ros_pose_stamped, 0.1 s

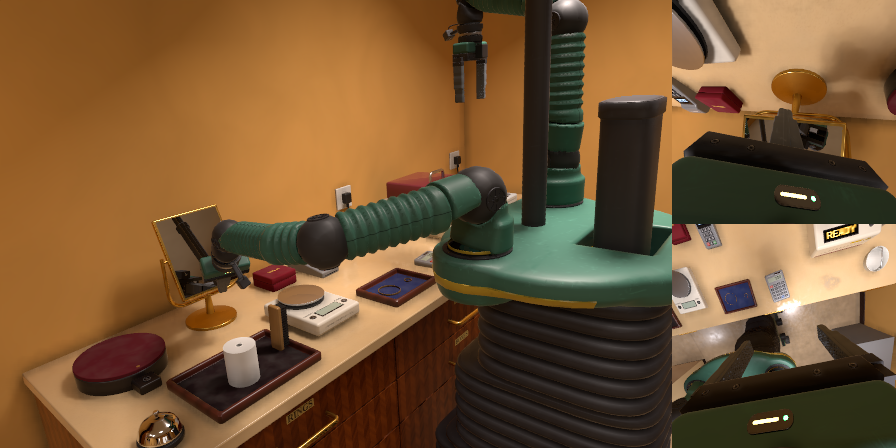R 333 -282 1404, 0 0 -100, 0 -100 0, 110. L 680 393 995, 65 -27 -71, 37 93 -1, 0. Base. Camera -391 1051 1492, 67 -69 -28, -73 -68 -9
right_pose: {position: {x: 0.3328, y: -0.2818, z: 1.4044}, orientation: {x: 1.000, y: 0.000, z: -0.001, w: 0.001}}
right_gripper: {position: 0.1100}
left_pose: {position: {x: 0.6799, y: 0.3927, z: 0.9947}, orientation: {x: 0.172, y: 0.908, z: -0.075, w: 0.375}}
left_gripper: {position: 0.0000}
base: {forward: 0.0000, left: 0.0000, turn_left: 0.000}

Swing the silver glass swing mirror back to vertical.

right_pose: {position: {x: 0.3334, y: -0.2819, z: 1.4042}, orientation: {x: 1.000, y: 0.000, z: -0.001, w: 0.001}}
left_pose: {position: {x: 0.7080, y: 0.3925, z: 0.9885}, orientation: {x: 0.172, y: 0.908, z: -0.073, w: 0.376}}
base: {forward: 0.0000, left: 0.0001, turn_left: 0.000}
